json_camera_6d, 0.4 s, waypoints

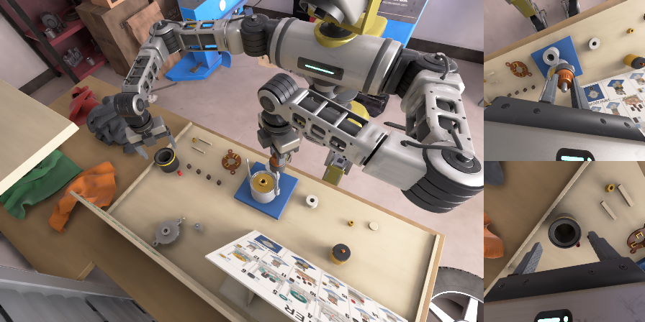R -278 -37 824, 11 54 83, 92 -37 12, 90. L 93 -14 636, 12 54 83, 40 74 -54, 25. Base. Camera 1586, -11 -54 -83
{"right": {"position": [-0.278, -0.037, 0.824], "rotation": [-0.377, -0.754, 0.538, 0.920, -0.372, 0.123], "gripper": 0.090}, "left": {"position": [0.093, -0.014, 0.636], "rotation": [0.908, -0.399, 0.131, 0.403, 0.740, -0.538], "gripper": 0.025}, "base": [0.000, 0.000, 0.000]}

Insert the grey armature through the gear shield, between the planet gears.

{"right": {"position": [-0.278, -0.037, 0.824], "rotation": [-0.377, -0.753, 0.539, 0.920, -0.372, 0.123], "gripper": 0.090}, "left": {"position": [0.052, 0.000, 0.636], "rotation": [0.907, -0.397, 0.141, 0.407, 0.743, -0.531], "gripper": 0.013}, "base": [0.000, 0.000, 0.000]}
